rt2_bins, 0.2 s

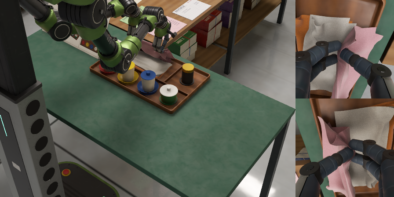R 668 -110 879, -1 0 -100, -100 2 1, 0, tips 0 4 140, 12 15 144, -12 15 144. L 666 49 878, -1 0 -100, 100 9 -1, 0, tips 0 0 143, 12 -14 146, -12 -16 144. Base. Camera -768 -1142 2168, 58 45 -67, 61 -79 -1

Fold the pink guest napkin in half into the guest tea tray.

0 121 127 123 128 128 128 255 128 128 128 128 128 128 128 128 128 121 128 123 128 128 128 255 128 128 128 128 128 128 128 128 128 128 128 128
